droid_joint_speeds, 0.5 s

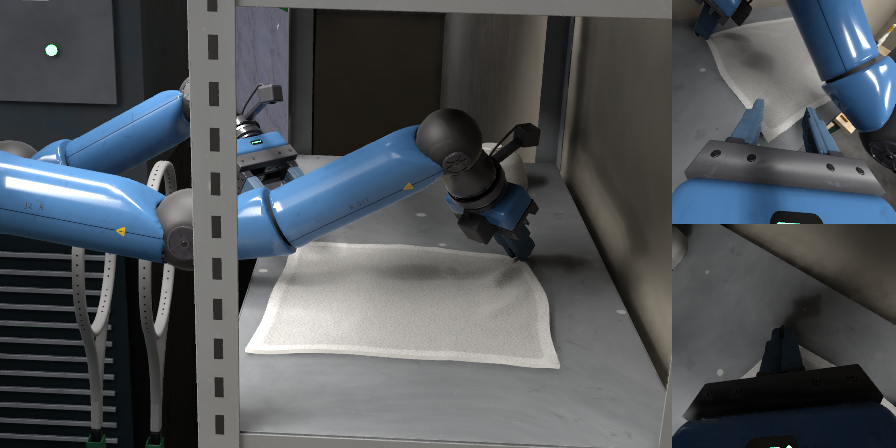R joints 47 73 46 30 -88 139, 680 -686 1393, 68 2 -74, 3 -100 0, 4. L joints -51 68 52 35 -71 145, 482 -479 1425, 0 -87 -50, -100 0 0, 55. Torso joints 843. Camera -360 -1473 1885, 64 69 -34, 74 -67 2

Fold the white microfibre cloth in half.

[0.00, 0.00, 0.00, 0.00, 0.00, 0.00, 0.96, 0.00, 0.02, -0.09, -0.01, 0.05, -0.03, 0.58, 0.000]
